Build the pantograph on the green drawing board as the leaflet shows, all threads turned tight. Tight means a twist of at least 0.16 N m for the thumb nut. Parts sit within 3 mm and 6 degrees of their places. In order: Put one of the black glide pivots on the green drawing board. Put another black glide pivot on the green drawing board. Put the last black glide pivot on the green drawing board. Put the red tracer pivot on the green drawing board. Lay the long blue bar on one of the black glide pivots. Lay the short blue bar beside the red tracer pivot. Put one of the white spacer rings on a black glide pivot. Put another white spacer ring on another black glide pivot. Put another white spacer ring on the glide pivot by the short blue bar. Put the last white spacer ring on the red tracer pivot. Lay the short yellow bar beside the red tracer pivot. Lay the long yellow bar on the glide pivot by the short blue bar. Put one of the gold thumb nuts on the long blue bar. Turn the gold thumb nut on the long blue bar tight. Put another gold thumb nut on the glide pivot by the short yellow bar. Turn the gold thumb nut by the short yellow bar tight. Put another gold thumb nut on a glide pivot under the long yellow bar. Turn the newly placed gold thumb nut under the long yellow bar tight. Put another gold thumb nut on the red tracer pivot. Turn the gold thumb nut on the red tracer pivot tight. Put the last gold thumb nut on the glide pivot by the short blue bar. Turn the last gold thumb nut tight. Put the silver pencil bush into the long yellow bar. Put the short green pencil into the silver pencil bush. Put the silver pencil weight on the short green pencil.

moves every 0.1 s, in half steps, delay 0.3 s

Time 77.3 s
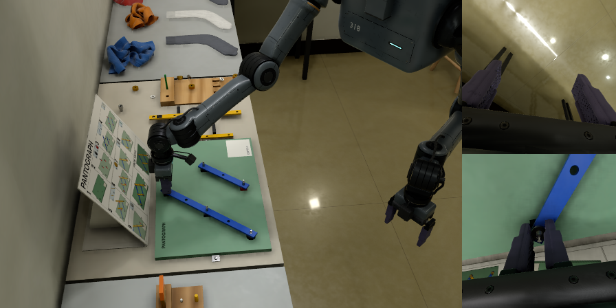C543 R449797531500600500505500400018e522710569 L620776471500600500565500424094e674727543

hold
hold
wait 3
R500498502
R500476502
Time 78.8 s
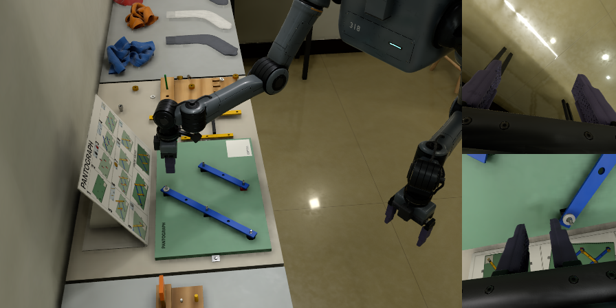C543 R453784546496600500506500400030e530722582 L620776471500600500565500424094e674727543

R528502601501500506500
R526500600501498506500
R526500598501498506500
R526502598499500506500
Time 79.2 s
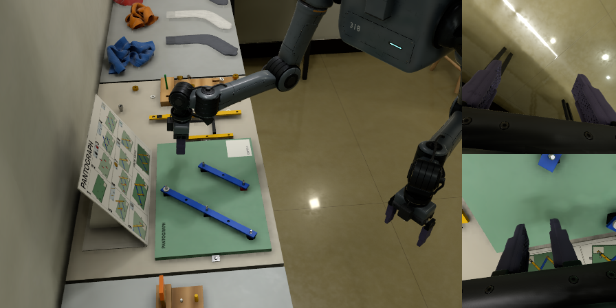C543 R459784568490600499506500400030e542731599 L620776471500600500565500424094e674727543

R526502600499500508500
R528502599501500508500
R528500599501500508500
R524500598501500508500
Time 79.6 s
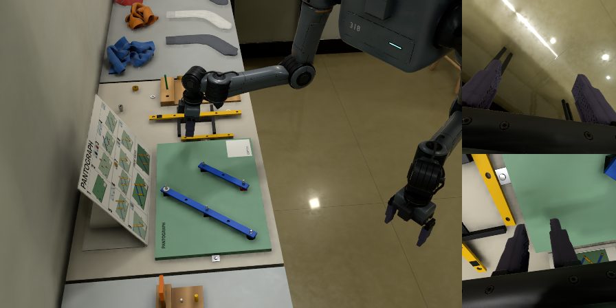C543 R465784590485599498507499400030e556735608 L620776471500600500565500424094e674727543

R524500598501500506500
R524500598501500508500
R526498598501500508500
R528500597501500508500
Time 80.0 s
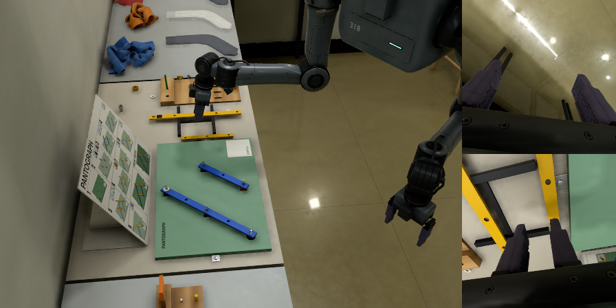C543 R471784613479598498507500400030e568735605 L620776471500600500565500424094e674727543

R526500600501498508500
R524500598501498506500e445490458
R524500598501500506500e433490476
R524498598501500508500e432492490
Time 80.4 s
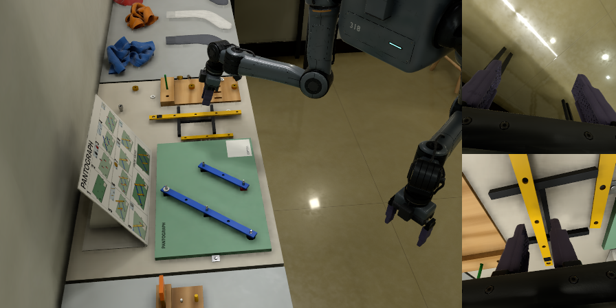C543 R477784635473596498508500400030e570734593 L620776471500600500565500424094e674727543

R526498600501500506500e432494508
R526500600499500506500e432492524
R524500600499500508500e432490536
R526502598501500508500e437492548
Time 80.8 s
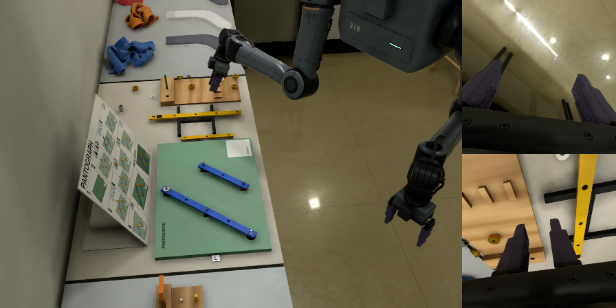C543 R483784657468595497509500400030e555731586 L620776471500600500565500424094e674727543

R526506598501500506500e445492561
R525518592501500506500
R522530582501500506500
R514538553
